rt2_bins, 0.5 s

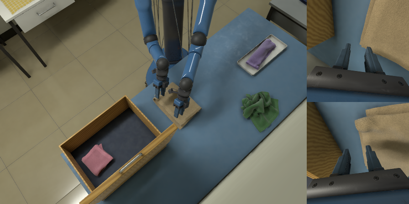R 602 -166 926, 47 -16 -87, -52 74 -42, 39. L 748 -63 926, 44 -23 -87, -51 73 -45, 36. Base. Camera 1372 -167 2425, -44 -3 -90, 8 99 -7

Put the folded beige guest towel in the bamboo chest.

0 82 190 122 139 135 129 83 81 190 121 138 149 125 85 128 128 128
